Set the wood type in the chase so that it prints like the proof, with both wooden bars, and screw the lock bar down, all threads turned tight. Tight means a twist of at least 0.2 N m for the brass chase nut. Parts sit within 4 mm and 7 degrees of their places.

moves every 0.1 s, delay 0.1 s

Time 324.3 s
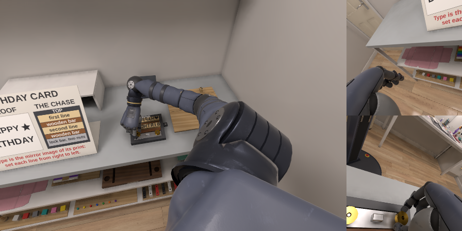C548 R459654359500600500480500402010t516531624i515565625m506545563r490543556l478542551e528600349 L351639249500600500587500451096t515512623i521394624m504394625r487393622l472396602e396583159 E440548

R500503500500499500500
R500502500
hold
hold
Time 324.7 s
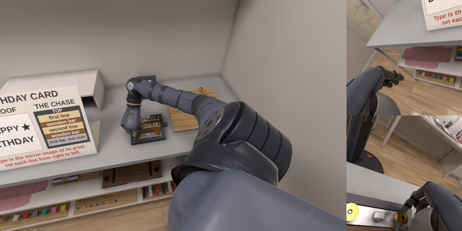C548 R459655359500600500481500402010t516531624i515565625m506545563r490543556l478542551e528600349 L351638249500600500587500451096t515512623i521394624m504394625r487393622l472396602e396583160 E440548

R500499499
R499499499500503500500
R499499499500521500500
R500499498500540500500t500510497
R501499499500548501500
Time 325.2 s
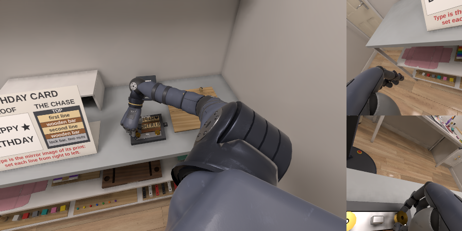C548 R458655359501600500452501412010t516530624i516565625m506545563r490543556l478542551e536601347 L351639249500600500587500451096t515512623i521394624m504394625r487393622l472396602e397583159 E440548

R500499499500550501500
R500499499500550500500
R500499500500550500500t503511497i501491498
R499499500500549500500e528505481
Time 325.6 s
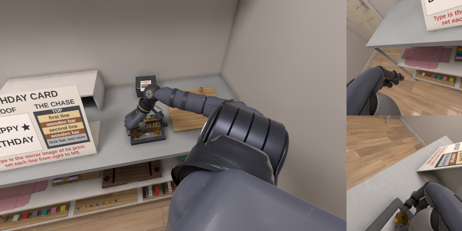C548 R458655359501600500408501461010t514530624i516565625m506545563r490543556l478542551e550601343 L350638249500600500587500451096t515512623i521394624m504394625r487393622l472396602e396583159 E440548

R500499500501548500500e518517474
R500499499501548500500
R499499500501549500500e494539460
R499500500501550500500
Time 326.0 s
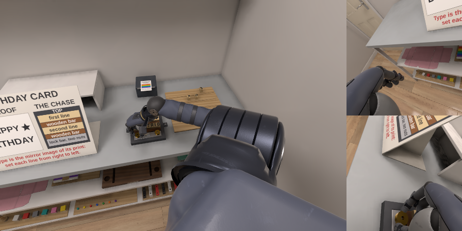C548 R458655359500600499409501542010t515531624i516565625m506545563r490543556l478542551e557612328 L350638249500600500587500451096t515512623i521394624m504394625r487393622l472396602e396583159 E440548

R500499500501551500500
R500499501501551499500
R500500501501550499500
R500500500501550499500
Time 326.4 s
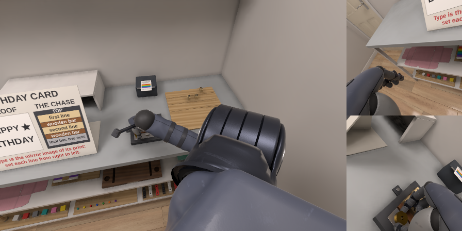C548 R458655359499600500464500593010t516530624i516565625m506545563r490543556l478542551e542628309 L351638249500600500587500451096t515512623i521394624m504394625r487393622l472396602e396583160 E440548

R500499500500548498500
R500499500500531498500
R500499500500512499500
R500499500
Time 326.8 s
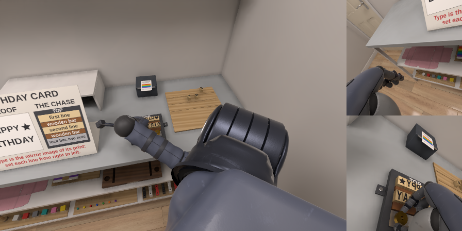C548 R459654359499600500511500599010t515530624i516565625m506545563r490543556l478542551e526632302 L351639249500600500587500451096t515512623i521394624m504394625r487393622l472396602e397583160 E440548

hold
Rt502509498i501493498
Rt500503499i500497499
Rt500499500i500501500
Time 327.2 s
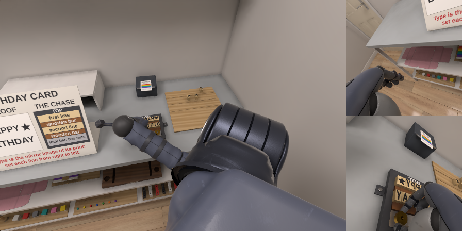C548 R458654359500600500511500599010t515530624i516565625m506545563r490543556l478542551e526632302 L351638249500600500587500451096t515512623i521394624m504394625r487393622l472396602e396583159 E440548

Rt500498500i500502500
Rt500498500i500502500
Ri500502500
R500500500500497500500i501500500
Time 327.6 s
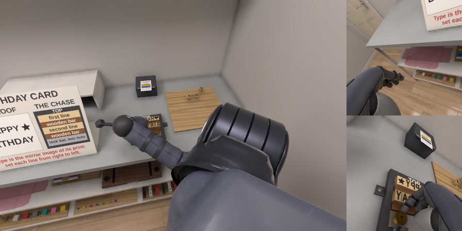C548 R458654359500600500511500599014t515527624i515567625m506545563r490543556l478542551e525632302 L350638249500600500587500451096t515512623i521394624m504394625r487393622l472396602e396583160 E440548

R500501500500480500500t500498500i500500501m500499505r500500503l500499501e524495511
R501501500500460500500i499500500m500499506r500500504l501498505
R502500500500451500500i499501500m500500506r500499504l500499504
R501500500500449500500
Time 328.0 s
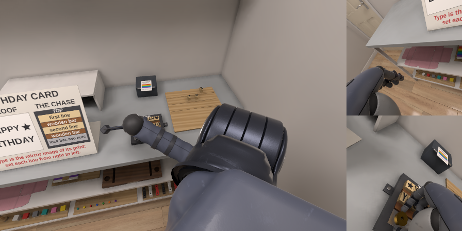C548 R458655359501600500471500596015t515526624i515568625m507544568r490543559l478540554e536630307 L351639249500600500587500451096t515512623i521394624m504394625r487393622l472396602e397583160 E440548

R500500500500448501500m500500502r500500502l500500502
R499500499499448501500m500500502r500500502
R500500499499448501500r500500502
R500499500499449501500m500500502l501500502
